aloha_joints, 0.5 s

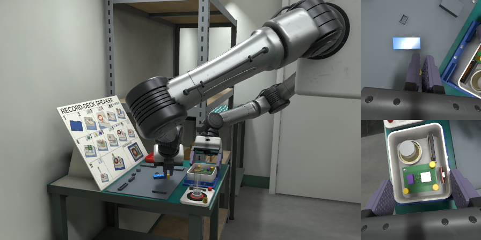R joints 49 23 -84 89 88 -51 -59, 416 37 43, -23 63 -74, 94 34 0, 87. L joints 52 48 -90 104 47 -38 18, 484 167 45, 35 -42 -84, -77 -64 0, 8. Torso joints 431. Base. Camera -149 964 410, 58 -79 -18, -81 -59 1
[0.915, 0.833, -1.572, 1.808, 0.824, -0.663, 0.316, 0.09, 0.855, 0.407, -1.471, 1.549, 1.543, -0.889, -1.029, 0.93, 0.431, 0.000, 0.000, 0.000]

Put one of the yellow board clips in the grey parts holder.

[0.892, 0.819, -1.576, 1.771, 0.812, -0.637, 0.304, 0.00, 0.850, 0.402, -1.475, 1.536, 1.537, -0.885, -1.033, 0.86, 0.431, 0.000, 0.000, 0.000]
